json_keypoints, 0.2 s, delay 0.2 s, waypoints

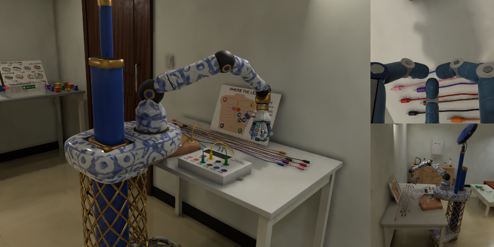R 488 -314 107, -30 -23 -93, 73 57 -38, 11, tips 0 -14 133, 12 7 132, -12 7 133. Base. Camera -837 -1074 614, 69 67 -28, 70 -72 3
{"arm": {"points": [524.0, -286.0, 218.0, 476.6, -322.7, 112.8, 499.6, -304.6, 100.9], "thumb": [0.0, -13.6, 132.9], "index": [11.9, 7.0, 132.4], "middle": [-12.0, 6.9, 132.6]}, "base": [0.0, 0.0, 0.000]}

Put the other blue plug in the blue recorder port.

{"arm": {"points": [531.7, -294.0, 186.0, 504.1, -356.6, 86.1, 515.6, -330.9, 71.8], "thumb": [0.0, -13.5, 132.9], "index": [12.0, 7.1, 132.5], "middle": [-11.9, 7.5, 132.6]}, "base": [0.3, -0.3, 0.000]}
